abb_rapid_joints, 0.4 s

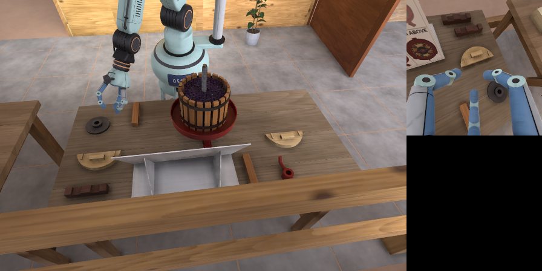R joints 32 13 132 0 -10 107, 391 -278 208, 47 -37 -80, -71 -70 -9, 45, tips 0 -35 146, 24 14 145, -24 14 145. Torso joints 226. Base. Camera 1071 -3 809, -64 8 -76, 11 99 2
MoveAbsJ [31.8,13.2,132.2,-0.4,-10.2,107.5], vmax, fine, tool0;
g_MoveTo 44.6;
Set_thumb [0.0,-35.4,145.7];
Set_index [24.1,13.8,144.9];
Set_middle [-24.1,13.8,144.9];
Set_torso [226.3];
Set_base [0.0,0.0,0.0];

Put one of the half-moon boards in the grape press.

MoveAbsJ [32.6,29.5,124.8,-0.2,-26.4,133.0], vmax, fine, tool0;
g_MoveTo 55.1;
Set_thumb [0.0,-36.0,146.7];
Set_index [30.8,17.6,146.7];
Set_middle [-30.7,17.6,146.8];
Set_base [0.1,-0.1,0.0];
